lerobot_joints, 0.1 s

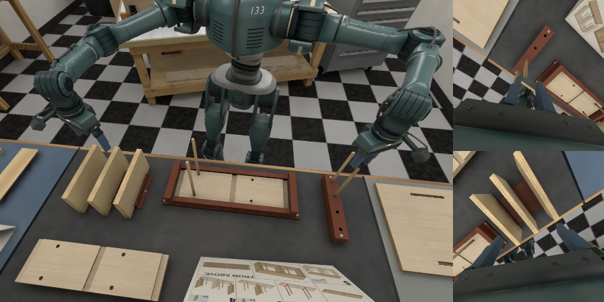R joints 76 42 -65 68 74 -101 34, 567 -331 245, -1 -2 -100, -20 -98 2, 110. L joints 108 81 -106 99 -87 91 -125, 406 460 268, 0 -1 -100, 61 -80 0, 30. Torso joints 480. Base. Camera 876 208 803, -57 -18 -80, -31 95 1
{"right_j1.pos": 76.1, "right_j2.pos": 42.1, "right_j3.pos": -65.2, "right_j4.pos": 68.3, "right_j5.pos": 73.6, "right_j6.pos": -100.9, "right_j7.pos": 33.9, "right_grip.pos": 100, "left_j1.pos": 107.6, "left_j2.pos": 81.4, "left_j3.pos": -106.0, "left_j4.pos": 99.2, "left_j5.pos": -86.9, "left_j6.pos": 91.0, "left_j7.pos": -125.1, "left_grip.pos": 27, "t1.pos": 480.3, "forward.pos": 0.0, "left.pos": 0.0, "turn_left.pos": 0.0}

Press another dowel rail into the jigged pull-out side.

{"right_j1.pos": 76.1, "right_j2.pos": 42.1, "right_j3.pos": -65.2, "right_j4.pos": 68.3, "right_j5.pos": 73.6, "right_j6.pos": -100.9, "right_j7.pos": 33.9, "right_grip.pos": 100, "left_j1.pos": 107.0, "left_j2.pos": 82.0, "left_j3.pos": -106.1, "left_j4.pos": 98.3, "left_j5.pos": -87.5, "left_j6.pos": 90.5, "left_j7.pos": -126.6, "left_grip.pos": 27, "t1.pos": 480.3, "forward.pos": -0.1, "left.pos": -0.1, "turn_left.pos": 0.0}
